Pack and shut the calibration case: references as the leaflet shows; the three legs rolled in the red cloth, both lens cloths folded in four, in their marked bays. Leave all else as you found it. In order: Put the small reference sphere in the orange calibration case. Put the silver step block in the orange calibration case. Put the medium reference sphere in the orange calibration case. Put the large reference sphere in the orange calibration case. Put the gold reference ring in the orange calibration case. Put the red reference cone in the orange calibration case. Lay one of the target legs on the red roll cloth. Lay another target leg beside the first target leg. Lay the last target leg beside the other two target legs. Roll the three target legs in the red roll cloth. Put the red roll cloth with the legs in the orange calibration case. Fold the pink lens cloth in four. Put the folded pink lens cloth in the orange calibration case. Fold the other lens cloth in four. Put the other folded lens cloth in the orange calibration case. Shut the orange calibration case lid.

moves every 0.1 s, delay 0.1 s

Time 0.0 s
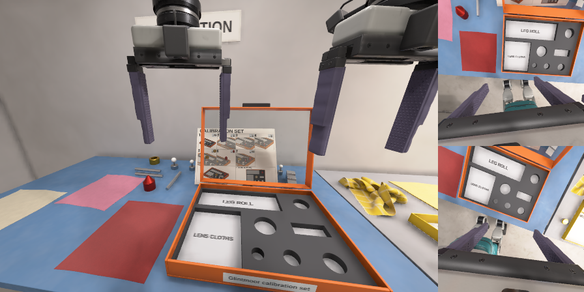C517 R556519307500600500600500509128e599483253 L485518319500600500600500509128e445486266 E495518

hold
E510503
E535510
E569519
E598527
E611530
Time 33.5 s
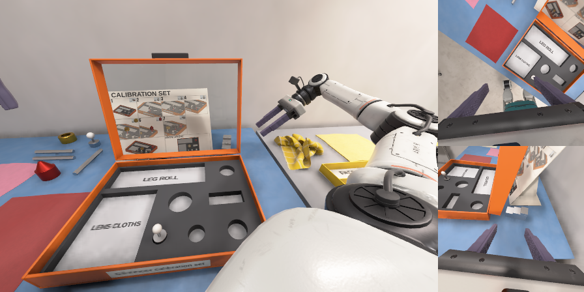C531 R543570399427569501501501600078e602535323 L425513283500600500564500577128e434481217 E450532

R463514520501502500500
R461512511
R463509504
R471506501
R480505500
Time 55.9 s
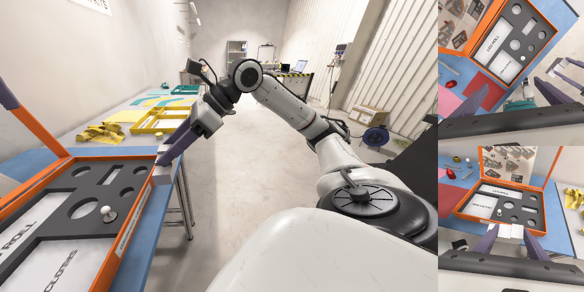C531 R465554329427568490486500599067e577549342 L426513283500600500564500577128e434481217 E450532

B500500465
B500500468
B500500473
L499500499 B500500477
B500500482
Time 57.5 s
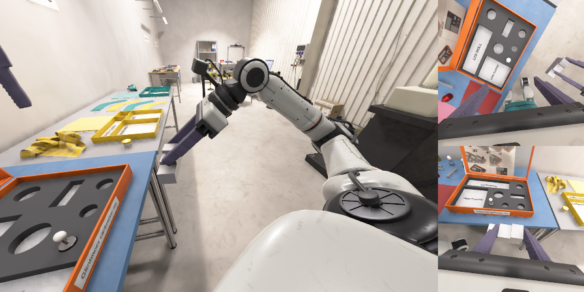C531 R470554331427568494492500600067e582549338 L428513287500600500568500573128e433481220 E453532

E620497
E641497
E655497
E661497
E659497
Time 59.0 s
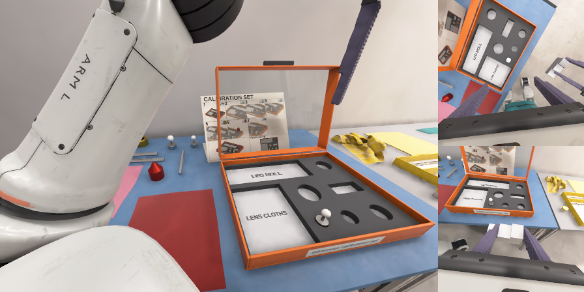C529 R603555256496568573600500505067e607550144 L561514299500600500571500430128e495482297 E545530

hold
L493502504501500499500
L485504508501499499494
L476505512502498498500
L470507516503498498488
L465508518503499497500e453493520
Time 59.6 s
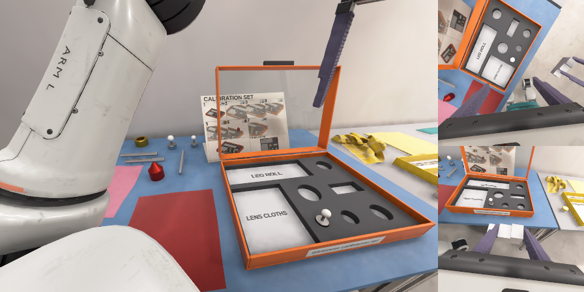C529 R603555256496568573600500505067e607550144 L553516303502600503572500431116e485479302 E545530

L462509520503498497495e450496518
L460510521504498497500e450501518
L460510521504498497495e452505517
L460509521503498498500e454508514
L460509522503498498494e455511512
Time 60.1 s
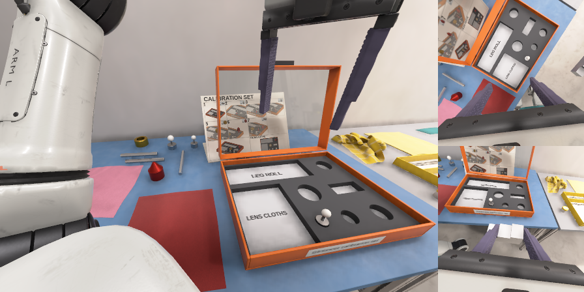C529 R603555256496568573600500505067e607550144 L532521315509599510575500434106e458479313 E545530

L460510521504498497500e456515513
L460510521504497497495e460523518
L460510521504497498500
L461510522504498498495
L461510522504498498500
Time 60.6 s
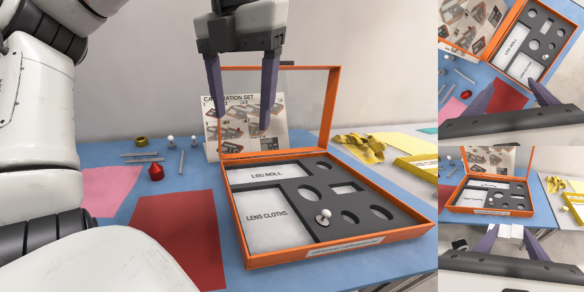C529 R603555256496568573600500505067e607550144 L510527327514597518578500437090e434489321 E545530

L461510523504497498494e468535512
L463511524504497497500
L464512525504498497495e474540509
L464512527504497498500
L466513529504497498495
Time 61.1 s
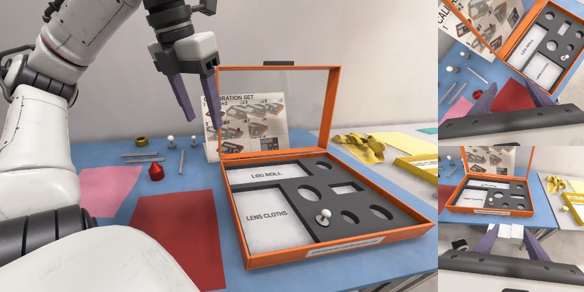C529 R603555256496568573600500505067e607550144 L490533340520595526580500440079e416509327 E545530

L469514531505497498500
L470515532505496498495
L473516534505496497500
L476517536505496497496
L478518538505496498500
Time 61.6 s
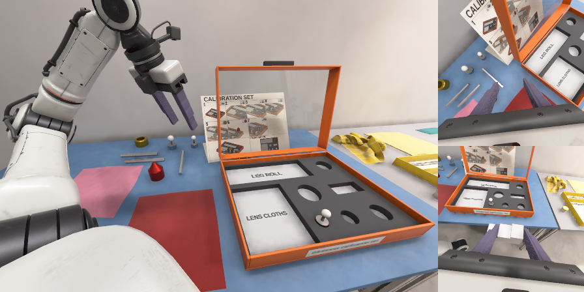C529 R603555256496568573600500505067e607550144 L473542358523591535584500446065e405531326 E545530

L479518538505496498495
L480517538506496497500
L480517539506496497496e489519490
L481518540505496498500e490515489
L483519540505496498496e494515492
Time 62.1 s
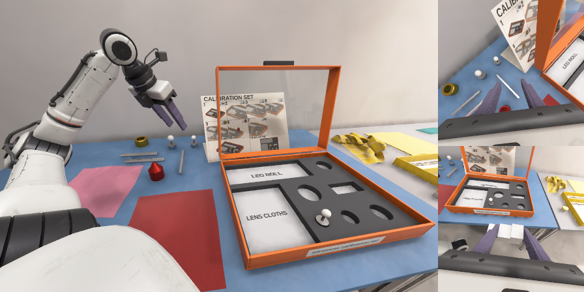C529 R603555256496568573600500505067e607550144 L462552379524586545588500452056e399545322 E545530

L488519540505497498500e497511495
L493520540504498498500e497506496
L501522540503498498500
L509523538
L514521535
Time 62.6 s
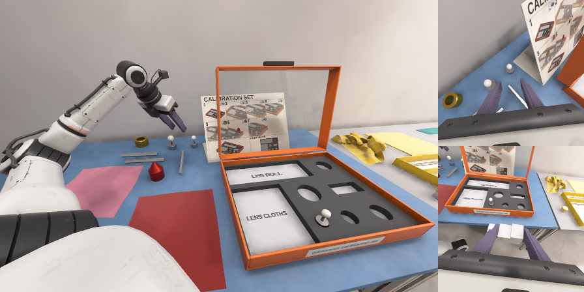C529 R603555256496568573600500505067e607550144 L458564401525582551590499456052e397549319 E545530

L515518530
L512514523
L509509516
L506504509
L502501503501500500500
